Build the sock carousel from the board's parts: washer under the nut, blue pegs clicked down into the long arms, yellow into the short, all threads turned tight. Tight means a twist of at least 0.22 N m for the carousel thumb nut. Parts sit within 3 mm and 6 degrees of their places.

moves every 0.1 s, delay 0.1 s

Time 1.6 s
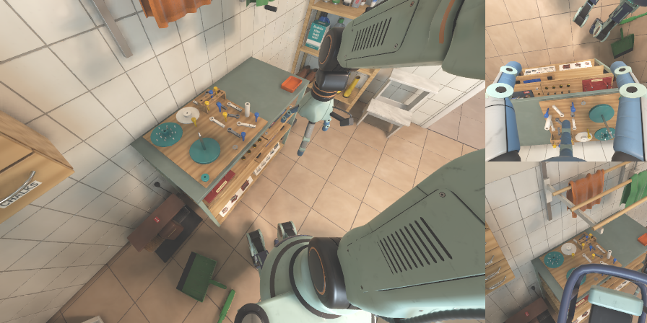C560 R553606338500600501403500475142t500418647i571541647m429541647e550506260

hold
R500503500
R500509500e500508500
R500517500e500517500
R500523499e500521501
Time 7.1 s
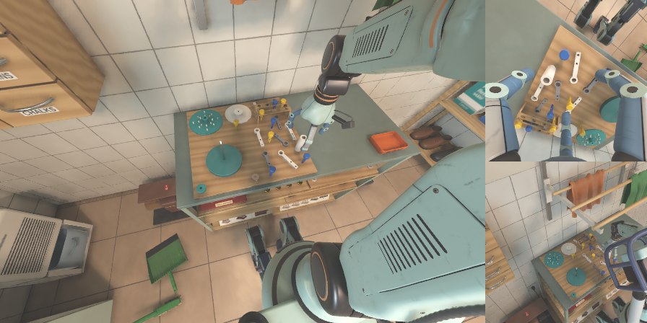C560 R557610339500600501403500474097t500439647i547527647m453527647e550507263

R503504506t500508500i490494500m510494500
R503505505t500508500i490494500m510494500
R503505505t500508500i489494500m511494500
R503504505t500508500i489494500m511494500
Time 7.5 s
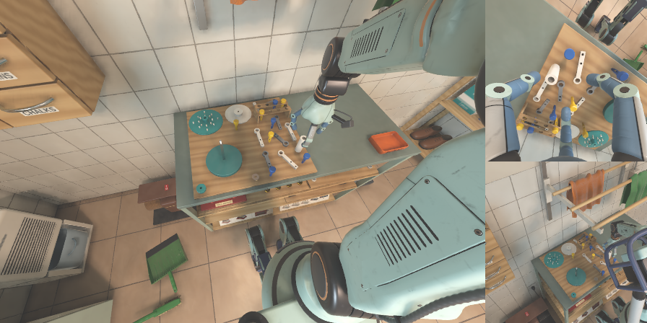C560 R558612342500600501403500474072t500450647i535520647m465520647e551508266

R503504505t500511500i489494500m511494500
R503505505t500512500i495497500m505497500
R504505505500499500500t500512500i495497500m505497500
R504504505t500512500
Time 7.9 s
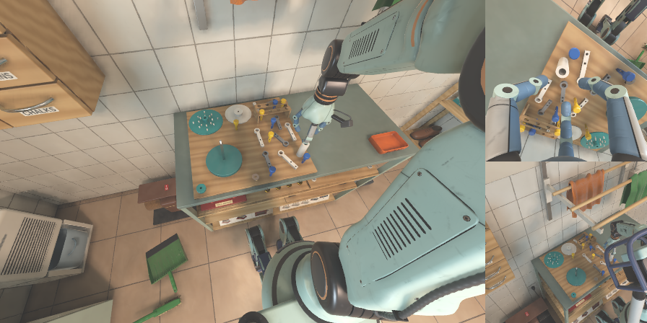C560 R559614344500600500404500474049t500463647i526515647m474515647e551509269

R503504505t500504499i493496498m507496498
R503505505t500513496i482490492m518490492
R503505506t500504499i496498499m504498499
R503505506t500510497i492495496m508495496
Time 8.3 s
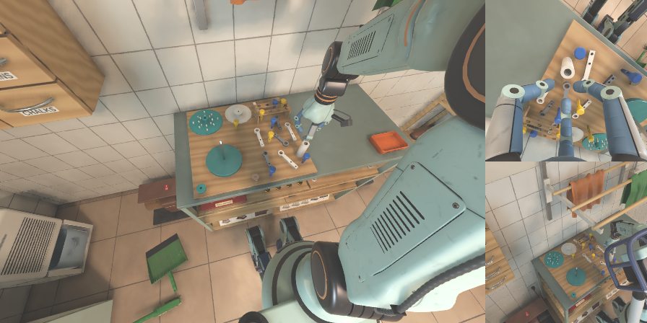C560 R561616347500600500404500473022t500475644i514508643m486508643e552510273

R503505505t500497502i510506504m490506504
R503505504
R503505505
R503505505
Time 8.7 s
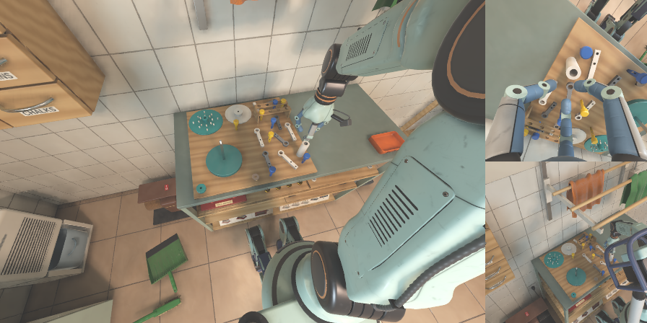C560 R562618349500600500404500473036t500473646i522513646m478513646e552511276

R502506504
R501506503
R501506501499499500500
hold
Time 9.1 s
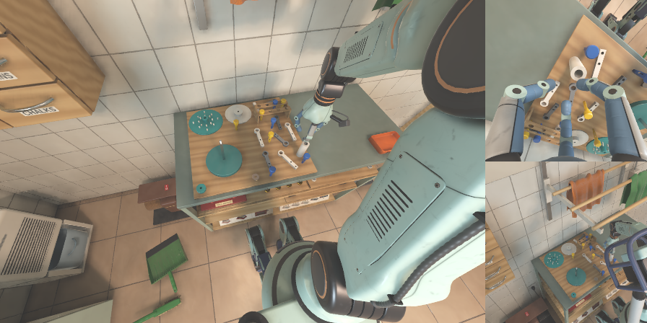C560 R563621350500600500404500473038t500473646i523514647m477514647e552512278

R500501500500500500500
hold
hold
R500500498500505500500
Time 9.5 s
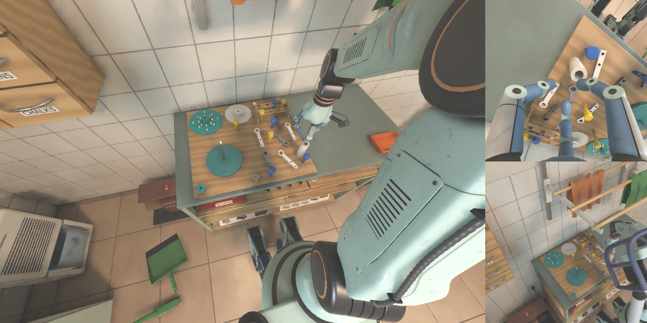C560 R563621350500600500404500473039t500473646i523514647m477514647e552512278

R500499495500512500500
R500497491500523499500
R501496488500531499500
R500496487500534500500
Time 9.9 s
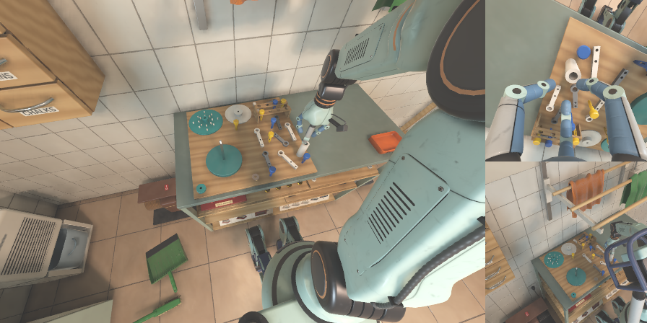C560 R563620346500600500400500505039t500473646i523514647m477514647e552511275

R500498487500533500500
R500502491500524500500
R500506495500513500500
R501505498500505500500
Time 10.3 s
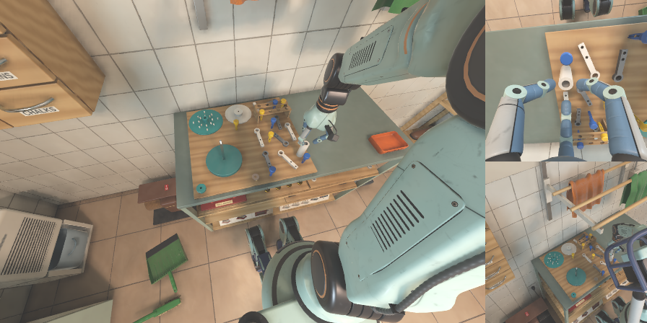C560 R563621342500600500408500540039t500473646i523514647m477514647e552509272

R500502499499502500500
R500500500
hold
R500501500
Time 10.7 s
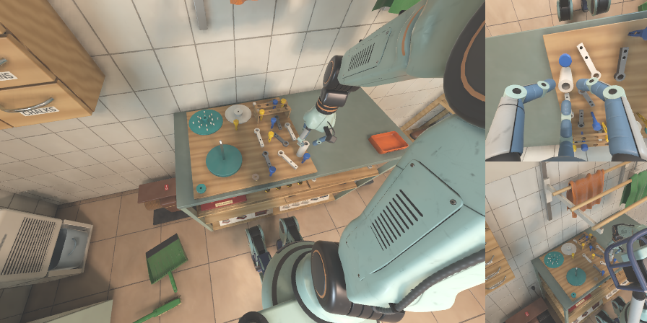C560 R563621342500600500409500542039t500473646i523514647m477514647e552510272

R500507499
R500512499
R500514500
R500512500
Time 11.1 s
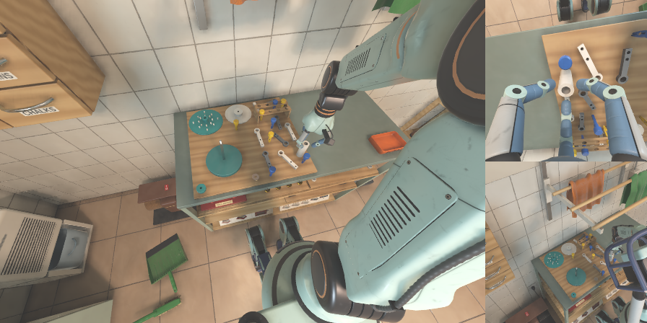C560 R563625342500600499409500541039t500473646i523514647m477514647e552511275

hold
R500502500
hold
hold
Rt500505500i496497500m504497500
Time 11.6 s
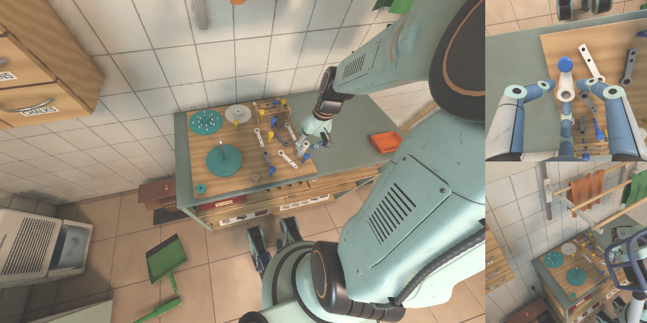C560 R563627342500600499409500541039t500473646i523514647m477514647e552511276

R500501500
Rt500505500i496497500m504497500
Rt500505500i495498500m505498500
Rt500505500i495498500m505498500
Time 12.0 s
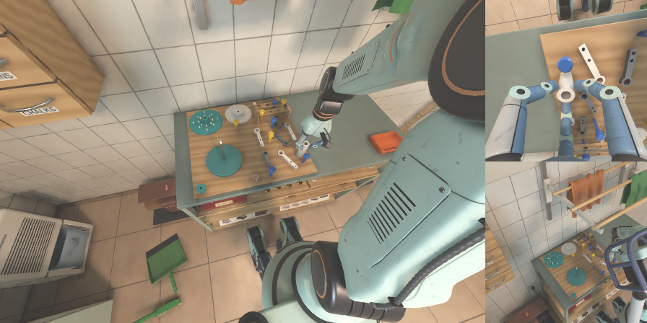C560 R563627342500600499409500541027t500479646i519511647m481511647e552511276

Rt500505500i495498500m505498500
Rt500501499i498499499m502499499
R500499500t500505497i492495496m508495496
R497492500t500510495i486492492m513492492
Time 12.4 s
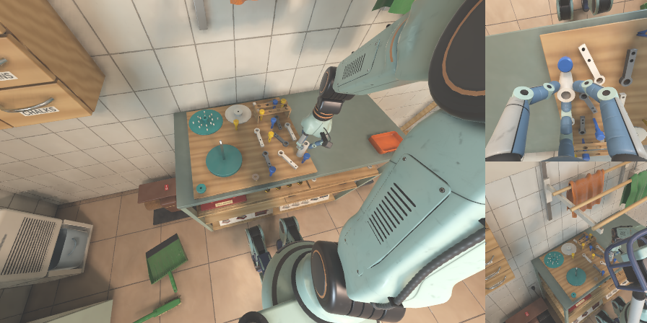C560 R563627342500600499409500541023t500480646i517510647m483510647e552511276

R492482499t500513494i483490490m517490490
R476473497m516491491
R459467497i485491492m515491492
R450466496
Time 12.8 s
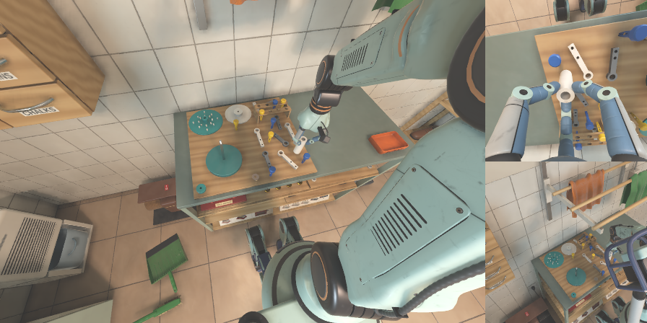C560 R553617341500600500409500541021t500481646i516509646m484509646e550508268

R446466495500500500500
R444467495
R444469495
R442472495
